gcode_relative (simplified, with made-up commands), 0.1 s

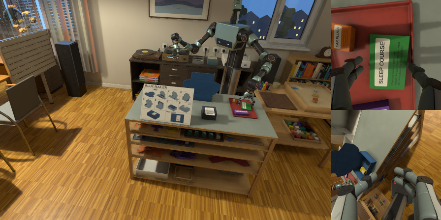R 602 -197 1096, 17 49 -85, 1 -87 -50, 38, tips 0 -28 145, 12 27 146, -12 27 147. L 292 574 833, -13 -12 -98, -68 73 0, 102, tips 0 60 146, 12 -59 147, -12 -59 147. Base. Camera 1778 1536 1754, -44 -72 -54, -86 50 3

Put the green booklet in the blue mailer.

T1 G91 G1 X0.0 Y0.0 Z0.0 A0.0 B0.0 C0.0 S37.6
T2 G91 G1 X4.3 Y-4.4 Z0.4 A0.0 B0.0 C0.0 S101.9
